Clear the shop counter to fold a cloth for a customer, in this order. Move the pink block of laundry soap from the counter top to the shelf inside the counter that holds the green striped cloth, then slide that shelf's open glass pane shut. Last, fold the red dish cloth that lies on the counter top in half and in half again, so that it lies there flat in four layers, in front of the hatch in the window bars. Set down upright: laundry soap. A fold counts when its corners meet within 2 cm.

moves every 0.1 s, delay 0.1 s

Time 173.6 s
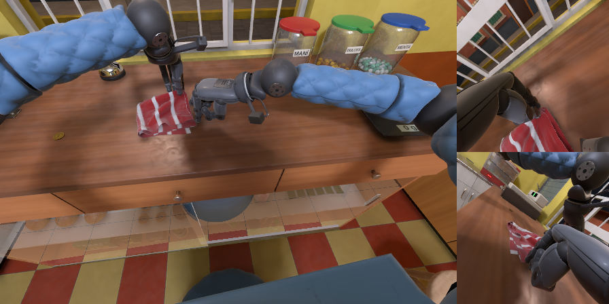C551 R479580343459590513414457527000t523543581i523547624m506544575r487540567e593551311 L464576371500600500521500402000t517462624i524448625m506451625r487453621e410534292

R493506498
R498506499
hold
hold
R500501496
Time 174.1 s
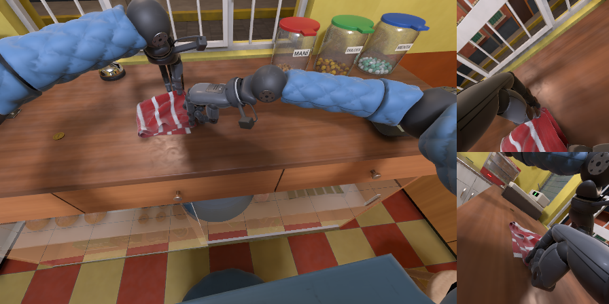C551 R476583343458590513414456527000t523543581i523547624m506544575r487540567e592553311 L464576371500600500521500402000t517462624i524448625m506451625r487453621e410534292

R501500494
R501500493
R500500493
R500500493
R500501493
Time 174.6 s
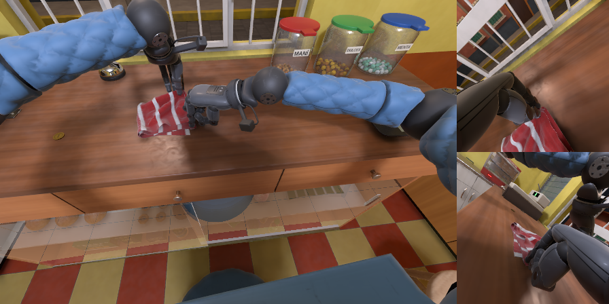C551 R476583341458590513414456527000t523543581i523547624m506544575r487540567e592553311 L464576371500600500521500402000t517462624i524448625m506451625r487453621e410534292

R500501493i500501500
R501500493
R501500495
hold
hold
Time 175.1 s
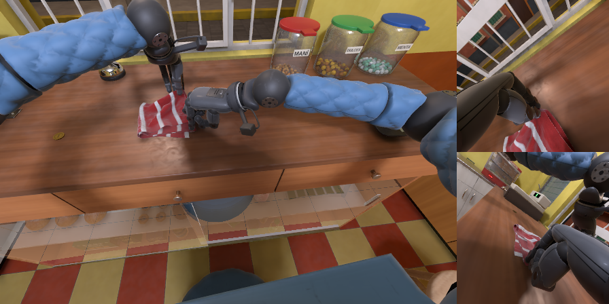C551 R476583339458590513414456527000t523543581i523547624m506544575r487540567e593554311 L464576371500600500521500402000t517462624i524448625m506451625r487453621e410534292

L499500502
L499502504
L500504504
L500504502
L499502500
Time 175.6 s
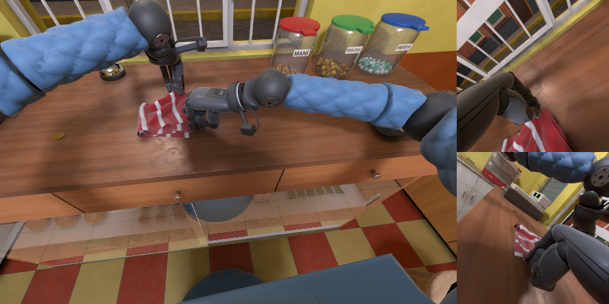C551 R476583339458590513414456527000t523543581i523547624m506544575r487540567e593554311 L464577372500600500521500402000t517462624i524448625m506451625r487453621e412535293

L499500499
Ri500501500 Le502497501
Re499498501
hold
hold
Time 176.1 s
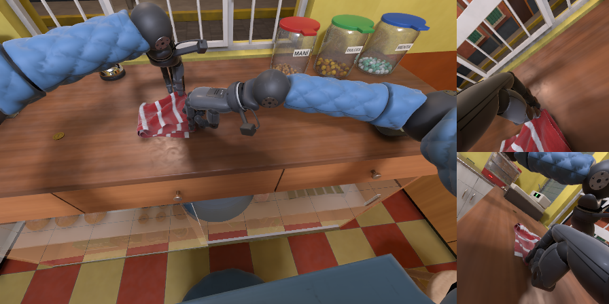C551 R476583338458590513414456527000t523543581i524547624m506544575r487540567e593553311 L463578373500600500521500402000t517462624i524448625m506451625r487453621e412534293

Lt505464482
Lt504470486i499518492m500507495r500497500
Ri500502500 Lt502488494i500501498m500495498r499490501
Ri500502500 Lt500506498i501489499m500490498r499486501
Ri500502500 Lt500512500i501492499m500485500r499485500
Ri500503500 Lt500515501i501486499m500485501
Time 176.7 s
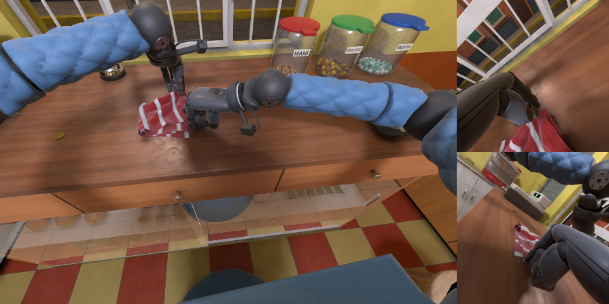C551 R476583338458590513414456527000t523543581i524548624m506544575r487540567e593553311 L463578373500600500521500402002t517462622i524443624m506444623r486442622e411535293

Ri500503500 Lt500508501i501492500m500491501
Ri500503500 Lm500497500r500498500
Ri500503500 Li500500501m500501500r500499500
Ri500504500 Lm500501500
hold
L500498497
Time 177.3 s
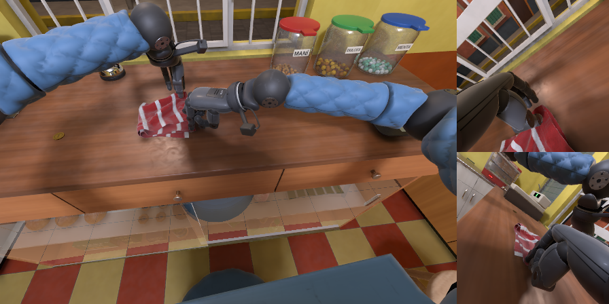C551 R476583338458590513414456527000t523544581i524548624m506544575r487540567e593553311 L463578373500600500521500402023t517473624i525434625m506434625r486434621e411535293

Ri500504501 L500497495
L500493495
L501487495
Ri500504501 L501483496
L500482497
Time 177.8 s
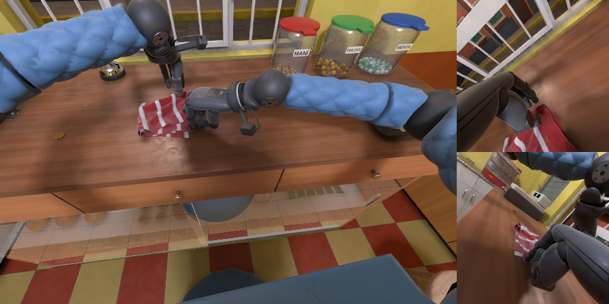C551 R476583338458590513414456527000t523544581i524549624m506544575r487540567e593553311 L464574371500600500521500402023t517473624i525434625m506434625r486434621e411533292

L500486498
Ri500504501
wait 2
Lt501499500i500498500
Lt520490499i501487501m500492503r500498501
Lt543472490i504458495m500472505r499488502
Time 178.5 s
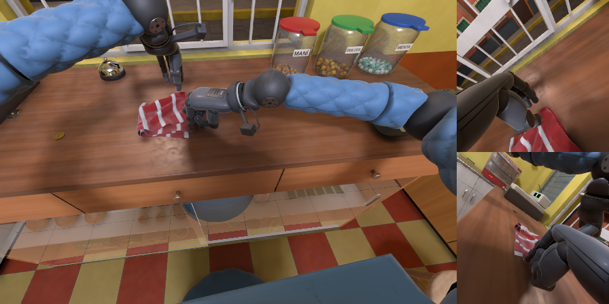C551 R476583338458590513414456527000t523544581i524549624m506544575r487540567e593553311 L464570371500600500521500402023t518472624i525433625m506434625r486434621e411531292

Ri500504501 Lt549455474i506439483m500441496r496458499
Lt530444460i506446477m500431481r494434483
Lt497447460i504465477m500444472r494439474
Lt486467474
Lt491488491i500497498m500493493r499491493
